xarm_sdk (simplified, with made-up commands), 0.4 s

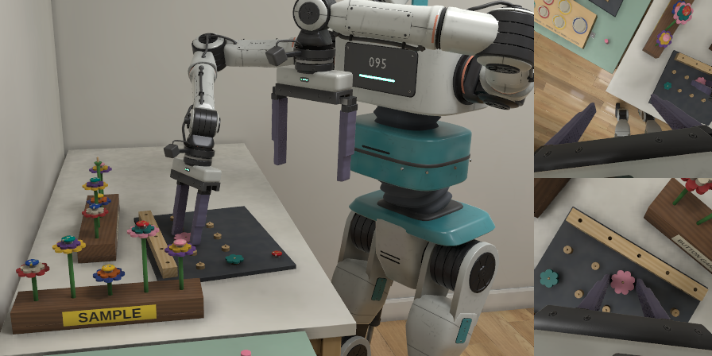R 480 -249 28, 21 1 -98, 4 -100 0, 61. L 460 138 281, 0 0 -100, 17 -99 0, 128. Camera 1198 937 602, -60 -74 -30, -78 62 1
right.set_servo_cartesian([480.4, -249.4, 27.6, 179.9, -12.2, 2.5])
right.set_gripper_position(406)
left.set_servo_cartesian([459.7, 137.9, 281.1, 179.9, 0.0, 9.9])
left.set_gripper_position(850)

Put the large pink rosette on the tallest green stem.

right.set_servo_cartesian([480.4, -249.5, 35.7, 179.9, -12.2, 2.5])
right.set_gripper_position(282)
left.set_servo_cartesian([459.8, 137.8, 281.1, 179.9, 0.0, 9.9])
